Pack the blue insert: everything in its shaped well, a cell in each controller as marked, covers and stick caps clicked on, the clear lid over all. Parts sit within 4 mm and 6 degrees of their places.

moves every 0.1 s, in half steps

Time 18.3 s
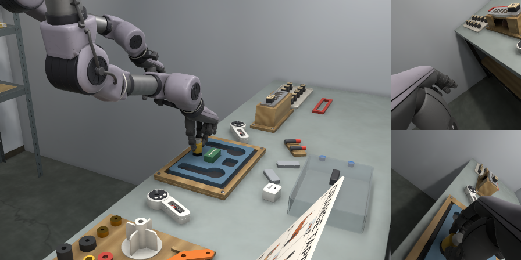C523 R503622522500600500547500588020t515530624i522565625m505564625r488543556l472539551e446545441 L468603583500600500453500412096t515512623i526395624m505394625r484394622l460398603e392519522

R498512496502498498500
R500510500
R500512500500500500500
R500512500
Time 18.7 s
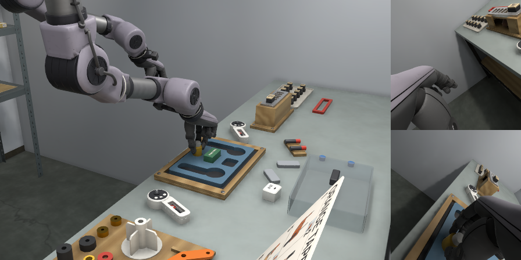C523 R503624522501600501546498589020t515530624i522565625m505564625r488543556l472539551e446545441 L467603583500600500453500412096t515512623i526395624m505394625r484394622l460398603e392519522

R500512500
R500510500t500511497i500495499m500494498l500501499
R500506500t500504499i500498499m500498499l500501500
Rt500499500i500501500m500501500l500499500
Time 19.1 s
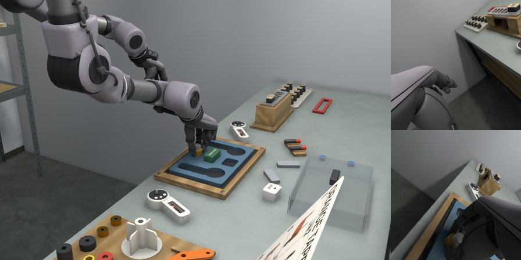C523 R503627522501600501547499588020t515530624i522565625m505565625r488543556l472540551e447545442 L467603583500600500453500412096t515512623i526395624m505394625r484394622l460398603e392519522

Rl500499501
Ri500501500
Rt500499500i500501500m500501500
Rt500497500i500503500m500503500
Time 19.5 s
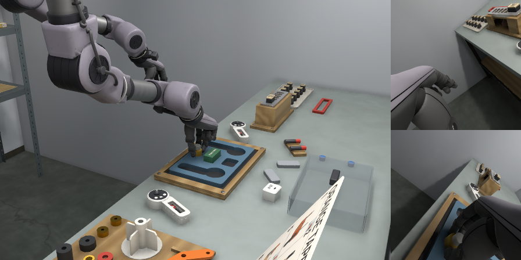C523 R503627522501600501547499588023t515528624i522566625m505566626r488543556l472539552e447545442 L467603583500600500453500412096t515512623i526395624m505394625r484394622l460398603e392519522

Rt500494500i500505500m500506500r500499502l500499502
Ri500504500m500504500r500499505l500499504
Rt500498500i500502500r500499505l500499505
Rr500499506l500499505
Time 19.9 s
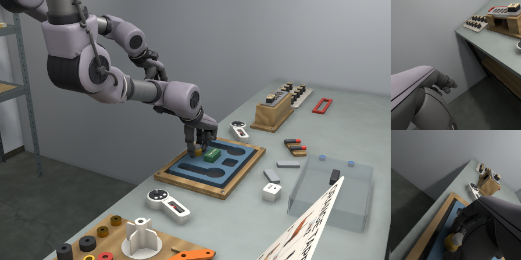C523 R503627522501600501547499588034t515523624i523571625m505571626r488541560l473538556e447545442 L467603583500600500453500412096t515512623i526395624m505394625r484394622l460398603e392519522

Rr500499505
Rr500499504l500500502
hold
Rr500500501
R500498500
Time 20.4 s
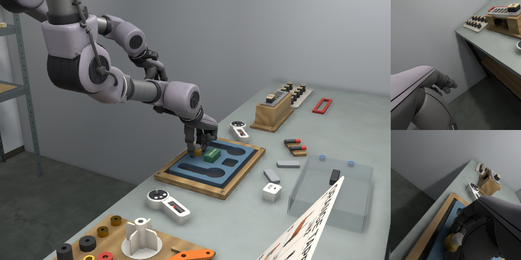C523 R503627522501600501547499588033t515523624i523571625m505571626r489540566l473538559e447545442 L467603583500600500453500412096t515512623i526395624m505394625r484394622l460398603e392519522

R500476496500504500500
R498450486500510500500
R491438456500514500500
R483446424498518500500t500499500i500501500m500501500
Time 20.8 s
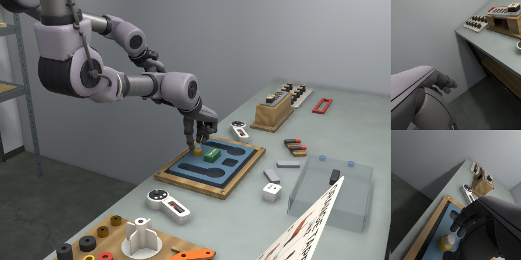C523 R502618518501600501552498586033t515523624i523571625m505571626r489540566l473538559e443545436 L468603583500600500453500412096t515512623i526395624m505394625r484394622l460398603e392519522

R480466394498520500500t500495500i500504500m500504500
R478488384500520500500i500504500m500504500
R478500376500520500500t500496500i500503500
R476502376500520502500
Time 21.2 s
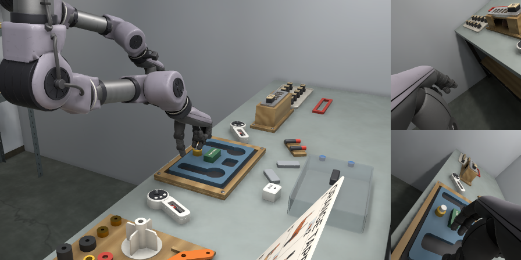C523 R498614495501600501564499577042t515519624i523575625m505575626r489540566l473538559e435543414 L467603583500600500453500412096t515512623i526395624m505394625r484394622l460398603e392519522

R476500378500520502500
R476502378498520500500
R478504382498520500500
R478508384500520500500
